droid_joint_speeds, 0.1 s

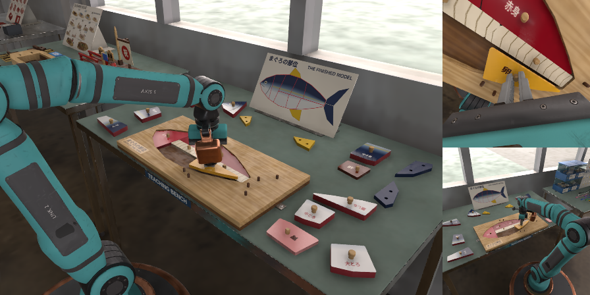R joints 20 -20 129 0 71 128, 415 -126 56, 0 0 -100, 54 -84 0, 11. Base. Camera -371 -709 663, 72 49 -49, 55 -83 -3

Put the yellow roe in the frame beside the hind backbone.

[0.00, 0.01, 0.05, 0.00, -0.05, 0.00, 1.00, 0.000, 0.000, 0.00]
